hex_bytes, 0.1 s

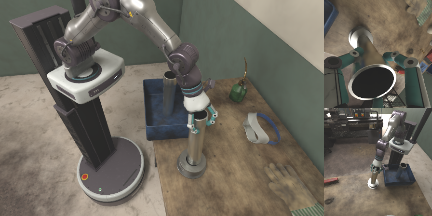R 145 477 361, 36 91 -21, 25 -31 -92, 43, tips 0 -35 122, 15 9 120, -28 16 123. Camera 724, 2 75 67, 100 -3 0

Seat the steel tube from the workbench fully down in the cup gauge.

7FF83980683A796919C4580080080C800800800800800800
